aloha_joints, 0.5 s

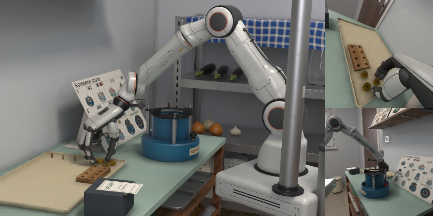R joints -15 32 99 43 43 -104, 628 278 28, 0 1 -100, 39 92 1, 35, tips 21 39 177, 34 95 178, 9 95 178, -14 57 94, -31 56 84. Torso joints 457. Base. Camera -789 1433 607, 68 -70 -21, -72 -70 2
[-0.264, 0.551, 1.736, 0.743, 0.743, -1.813, 0.25, 0.021, 0.039, 0.177, 0.034, 0.095, 0.178, 0.009, 0.095, 0.178, -0.014, 0.057, 0.094, -0.031, 0.056, 0.084, 0.457, 0.000, 0.000, 0.000]

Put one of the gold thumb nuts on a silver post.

[-0.265, 0.556, 1.736, 0.749, 0.739, -1.817, 0.26, 0.021, 0.039, 0.177, 0.034, 0.095, 0.178, 0.009, 0.095, 0.178, -0.014, 0.057, 0.094, -0.030, 0.056, 0.084, 0.457, 0.000, 0.000, 0.000]
